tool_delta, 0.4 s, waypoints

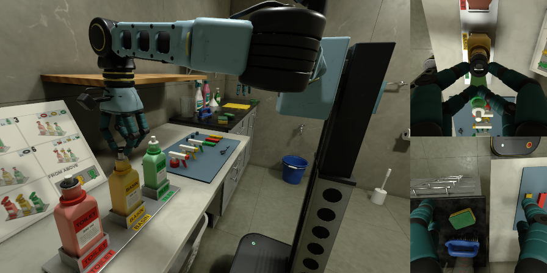R 237 121 1150, 0 100 0, -43 0 -90, 112, tips 19 -66 131, 19 66 131, -19 66 131, -19 -66 131. L -177 173 407, 0 100 1, -92 0 40, 21, tips 19 19 131, 19 -19 131, -19 -8 129, -19 4 129. Base. Camera 376, 1 34 94, 100 -4 0

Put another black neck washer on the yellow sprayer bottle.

R500500500500500500500 L502500517500500500485t500493498i500513496m500507497r500493496
